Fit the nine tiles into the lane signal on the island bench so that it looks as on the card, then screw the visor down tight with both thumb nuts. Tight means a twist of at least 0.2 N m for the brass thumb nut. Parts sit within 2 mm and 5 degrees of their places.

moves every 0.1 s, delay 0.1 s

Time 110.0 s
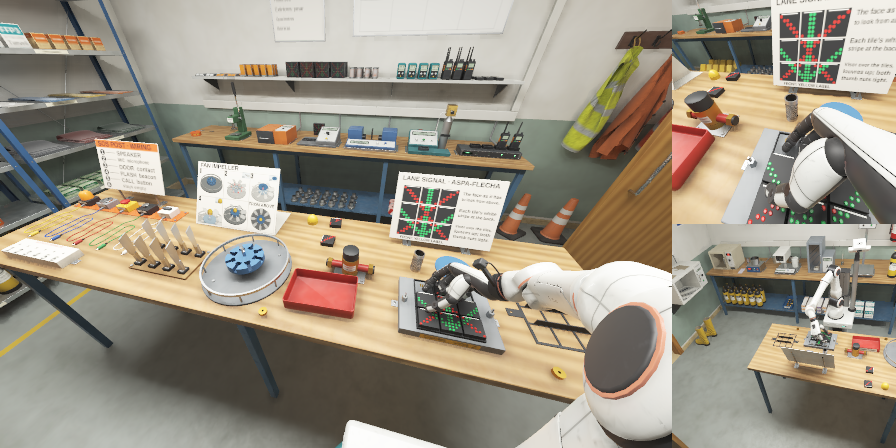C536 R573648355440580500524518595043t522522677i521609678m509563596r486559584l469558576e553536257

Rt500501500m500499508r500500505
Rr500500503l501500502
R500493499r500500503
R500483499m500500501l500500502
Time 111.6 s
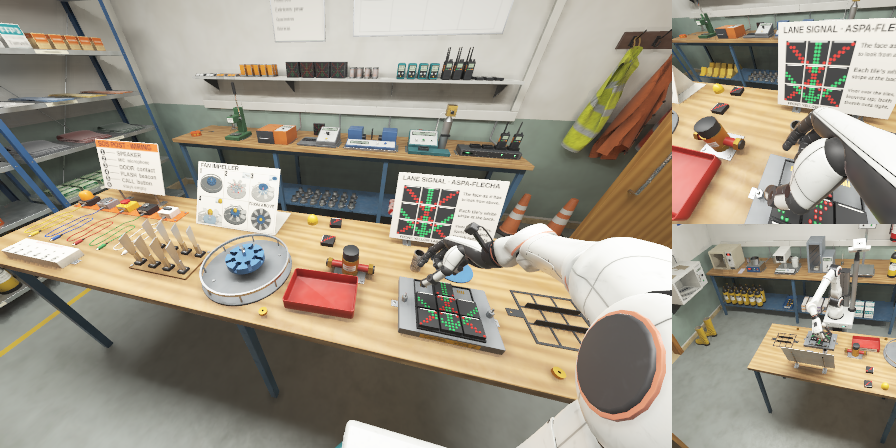C536 R569632370442581500524516596047t521519677i521613678m509562605r486557594l470555585e551535256

R481500560503501498500
R477501559504501498500
R473502557505501497500
R467503553505501497500
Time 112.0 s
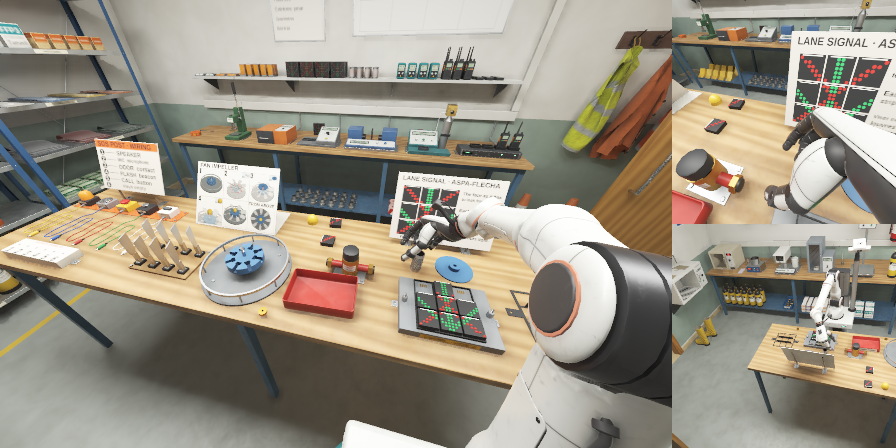C536 R560632396444583502523513596047t521519677i521613678m509562605r486557594l470555585e555539271

R461503548505501497500
R455503543505501497500
R450502537505502497500
R445502530505502497500
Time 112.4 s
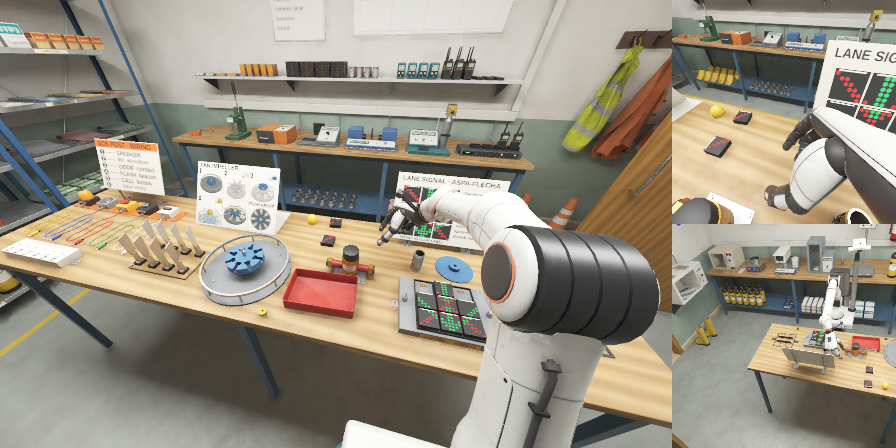C536 R542634417448585505523508597047t521519677i521614678m509562605r486557594l470555585e553544284

R441502524505501498500
R440503519504501498500
R440506517504501498500
R441509516504500498500
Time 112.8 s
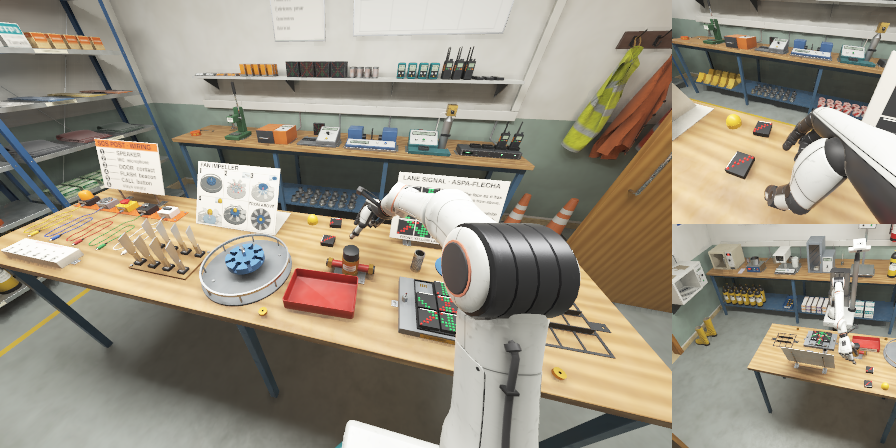C536 R517635429452587509524503597047t521519677i521614678m509562605r486557594l470555585e545547291

R446515514503500498500
R456519511
R471524506502501500500
R485523503502501500500
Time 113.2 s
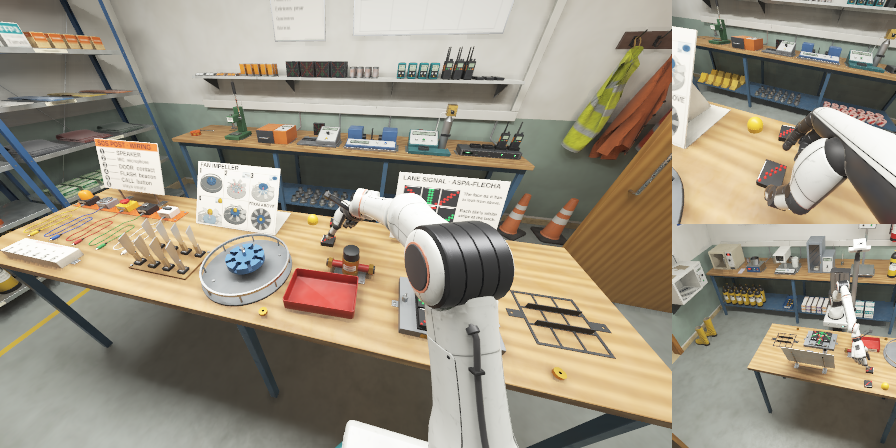C536 R496643435454588511524500597047t522519677i521614678m509562605r486557594l470555585e537552298

R494519500
R499512499501500500500
hold
hold
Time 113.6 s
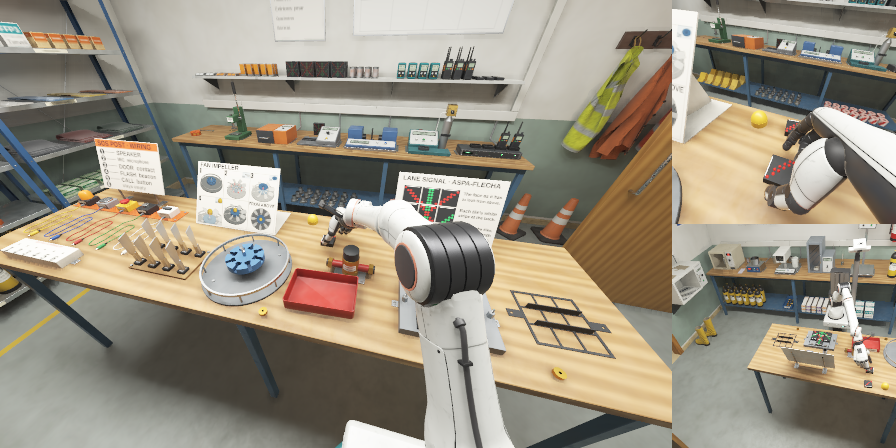C536 R493650436454588513524498597047t522519677i521614678m509562605r486557594l470555585e535554301

R501499498
hold
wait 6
R502498499
hold
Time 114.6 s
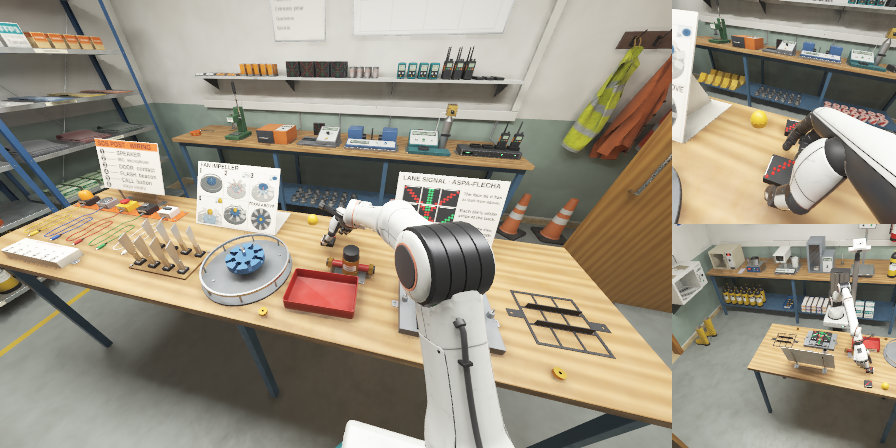C536 R493650436454588513524498597047t522519677i521614678m509562605r486557594l470555585e535554301

hold
hold
R501505500
R502512501501500500500t500505500i500497500
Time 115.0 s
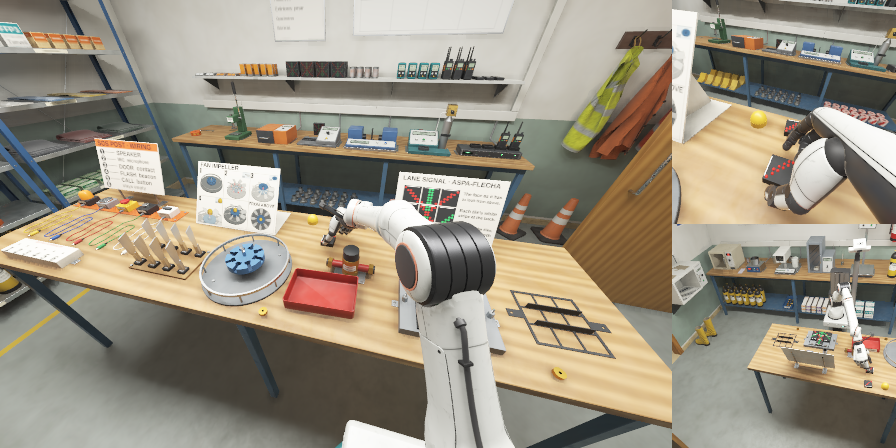C536 R493650436454588513524498597047t522519677i521614678m509562605r486557594l470555585e535554301

R503514502t500510500i500492500
R502511501t500513500i500488500
R501506500t500511500i500489500
R501503499501500500500t500501500i500499500l500500499
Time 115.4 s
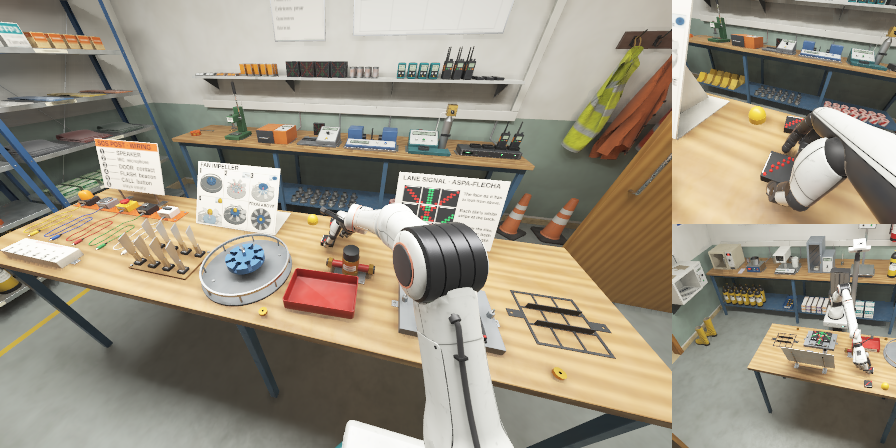C536 R494655437454588513524498597034t522528677i521606678m509562605r486557594l470555585e535556303

R501501498t500506499i501494499m500500497r500501497l500501497
Rt500512497i501489498m500499495r500500496l501500496
Rt500513497i501487498r500500496l501501496
Rt500515497i501485497m500500495r500500496l501501496
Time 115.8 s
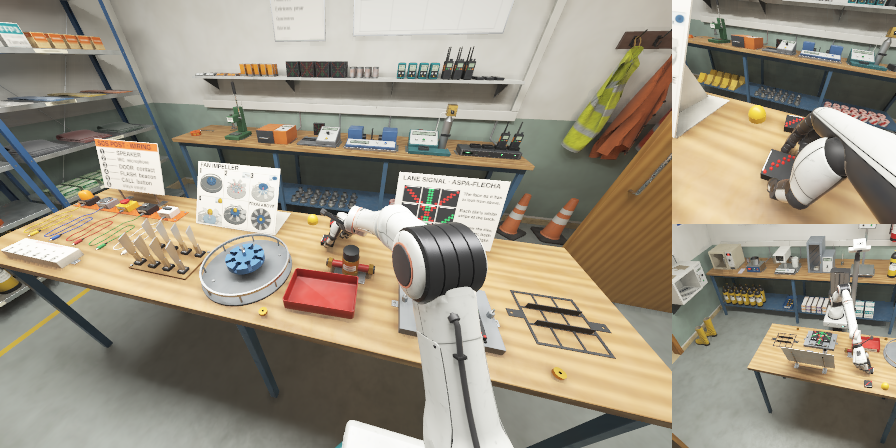C536 R494656437454588514524497597030t522531677i522604678m509561602r486557591l470556582e535556304

Rt501514498m500500495r500500496l501501496
Rr500501496
R500498499m500500496r500501496l500501497
R501489499m500500496r500501496l500501497
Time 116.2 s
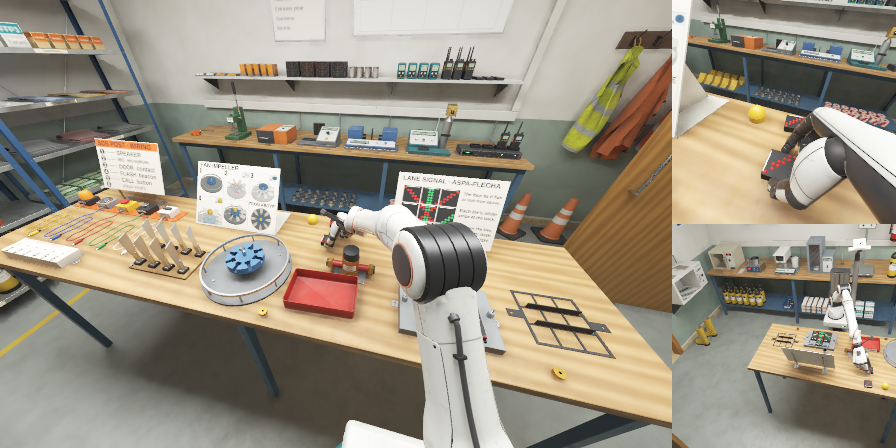C536 R494656437455588514524497597029t521531676i521603677m509561596r486557586l470557577e535556304

R501479499
R505469498500502500500i502486498m500501497r499501497l500501497
R509466495500505500500
R515466492501508499500
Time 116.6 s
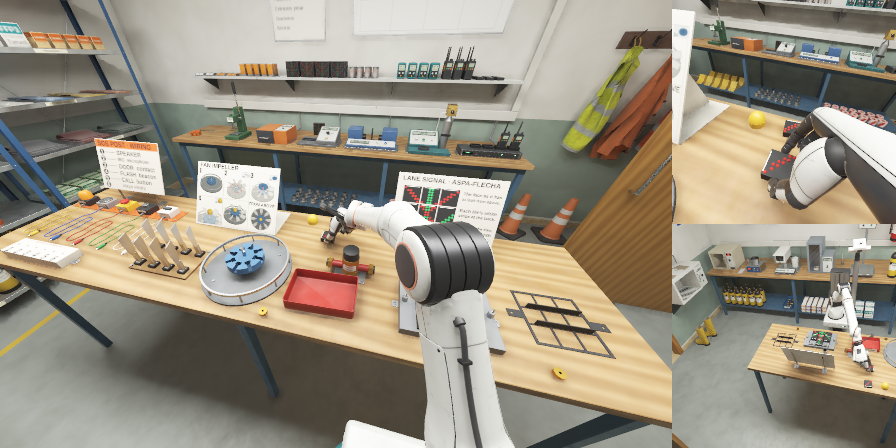C536 R494649436454588514525497597030t521531677i521603678m509561592r486558582l470558574e535554301

R520471489501510499500m500502498r500502499l500501499
R524478487501511499500
R526483487500511498500
R527488486500511498500r499502499
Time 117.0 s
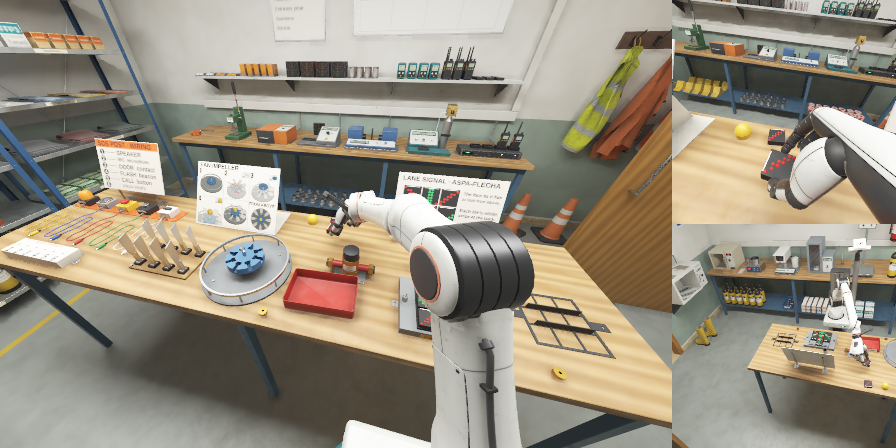C536 R503637433457588523539495592031t521531677i521603678m509564589r486559580l469560572e537547291

R528491486500512498500
R530494485501513498500
R532495483501514498500
R535497480500517497500
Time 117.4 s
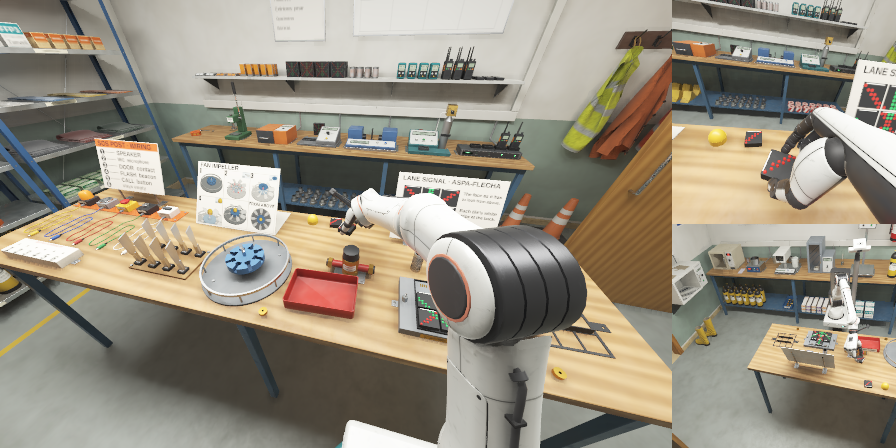C536 R515633427464588530555494584031t521531677i521603678m509564589r485561579l469560572e539543283

R539497477500521497500
R544497471500525496500
R547496465500527496500
R546496460500529496500
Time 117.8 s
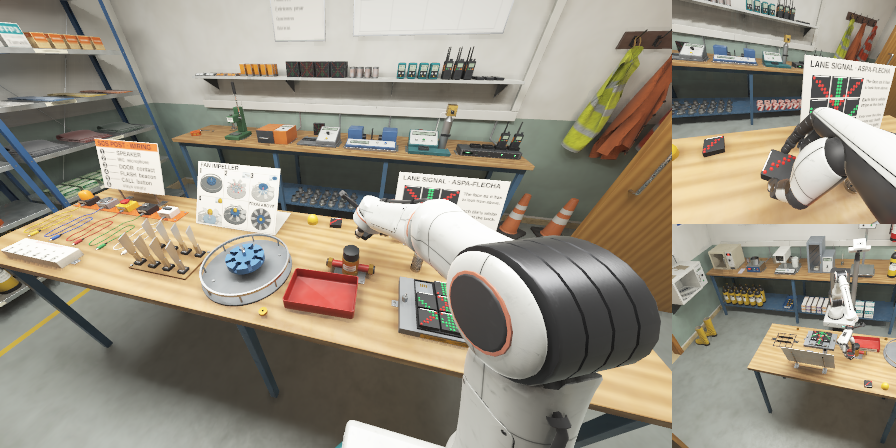C536 R532632418477589540577491563031t521531677i521603678m509564589r485561579l469560572e540539274

R544497457499529495500
R540497454498529495500
R538497451498529496500
R534498449498527497500
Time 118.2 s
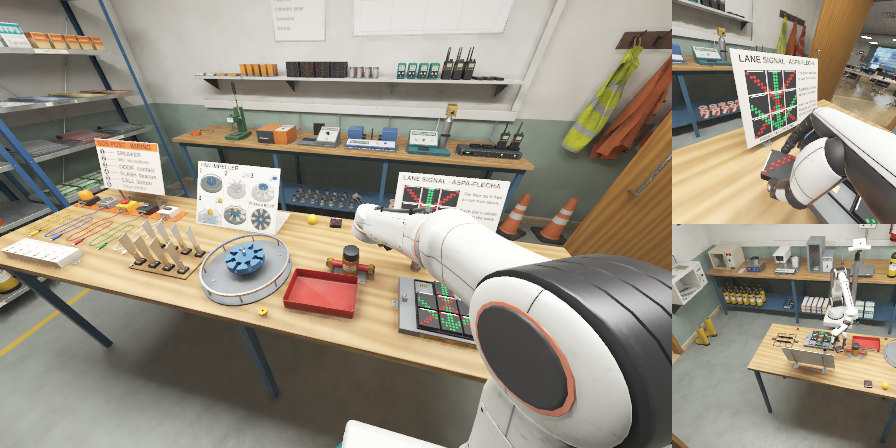C536 R552630400500589545596487526031t521531677i521603678m509564589r485561579l469560572e540537266

R533501448497525497500
R531506451497522497500
R528511456497519497500
R521518467497514498500
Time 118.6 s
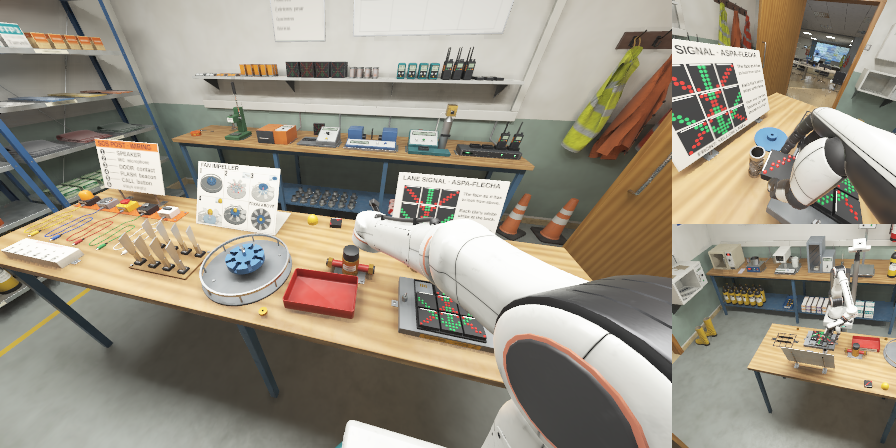C536 R567631379519589541598484491031t521531677i521603678m509564589r485561579l469560572e542536260

R513523480497509499500
R507522489
R503515495
R501508498
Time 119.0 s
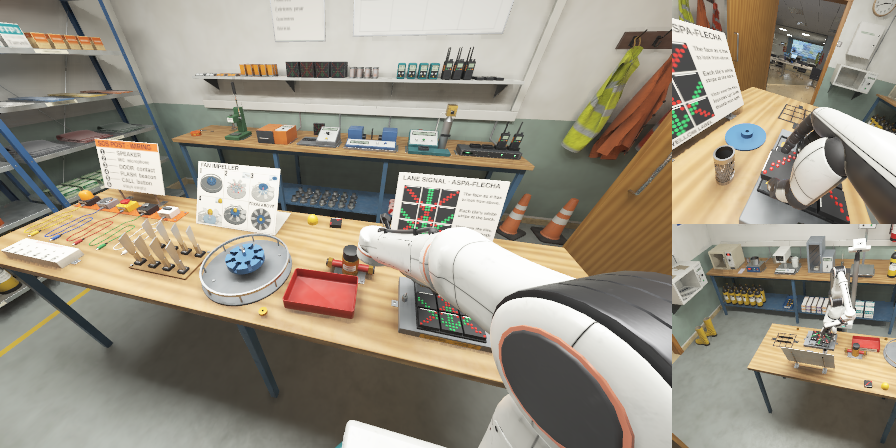C536 R574639368526590535596482477031t521531677i521603678m509564589r485561579l469560572e541536262

hold
hold
hold
hold
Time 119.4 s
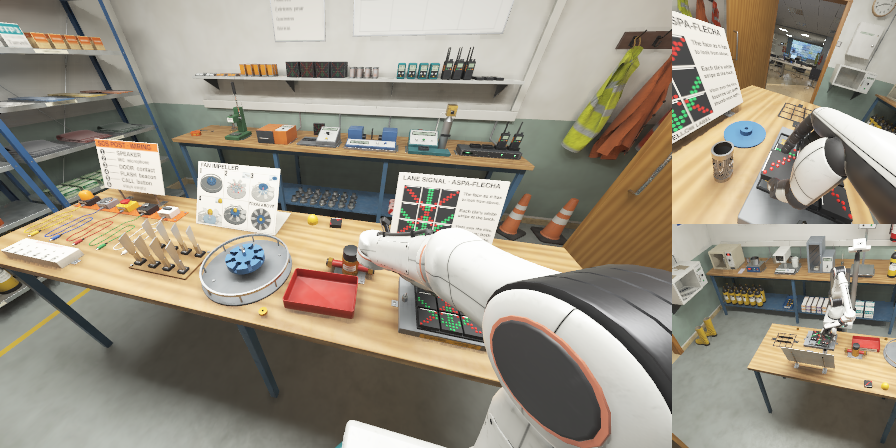C536 R574642368526590534596481477031t521531677i521603678m509564589r485561579l469560572e541536264

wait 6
R500507498501500501500
R500514497502500502500
R501513498
R501508499
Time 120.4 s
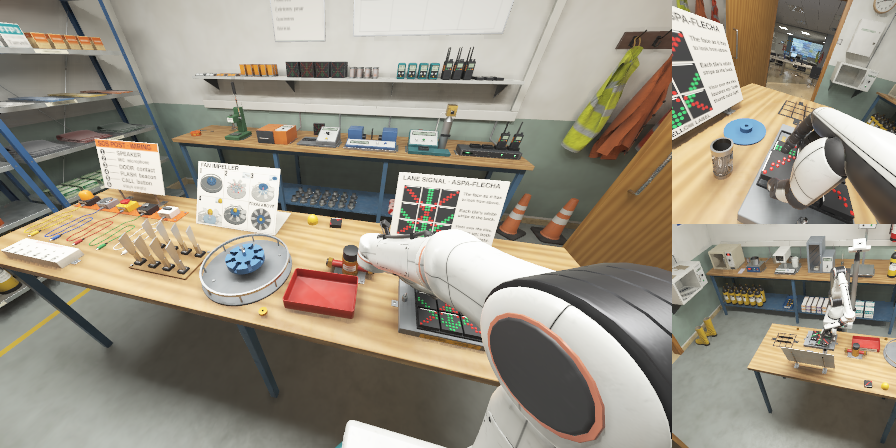C536 R574645368525590536596483477031t521531677i521603678m509564589r485561579l469560572e541537264

R500504500
R499501502
R498500501503500499500
R499501498505499499500
